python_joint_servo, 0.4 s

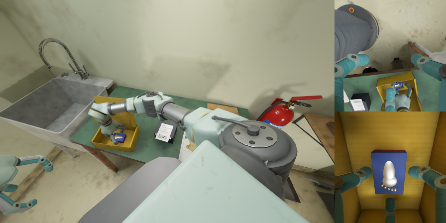R joints 66 10 -86 58 -138 93 102, 575 -58 32, 0 0 -100, -17 98 0, 71, tips 0 -44 146, 38 21 147, -38 22 147. L joints 89 46 -76 128 -127 125 93, 388 195 302, 0 0 -100, 57 82 0, 80, tips 0 48 147, 41 -24 146, -41 -24 147. Torso joints 459. Base. Head -42 49. Camera 86 -51 692, 49 -44 -75, -67 -75 0
right.servo_j([1.157, 0.169, -1.500, 1.021, -2.408, 1.617, 1.788])
right.gripper.move(0.071)
right.move_thumb(0.000, -0.044, 0.146)
right.move_index(0.038, 0.021, 0.147)
right.move_middle(-0.038, 0.022, 0.147)
left.servo_j([1.549, 0.808, -1.330, 2.228, -2.217, 2.184, 1.626])
left.gripper.move(0.080)
left.move_thumb(0.000, 0.048, 0.147)
left.move_index(0.041, -0.024, 0.146)
left.move_middle(-0.041, -0.024, 0.147)
torso.move(0.459)
base.move(0.000, 0.000, 0.000)
head.move(-0.729, 0.848)

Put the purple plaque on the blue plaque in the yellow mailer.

right.servo_j([1.247, 0.237, -1.512, 1.276, -2.412, 1.754, 1.901])
right.gripper.move(0.074)
right.move_thumb(0.000, -0.045, 0.146)
right.move_index(0.039, 0.022, 0.147)
right.move_middle(-0.039, 0.023, 0.147)
left.servo_j([1.549, 0.808, -1.329, 2.229, -2.217, 2.185, 1.627])
head.move(-0.728, 0.848)
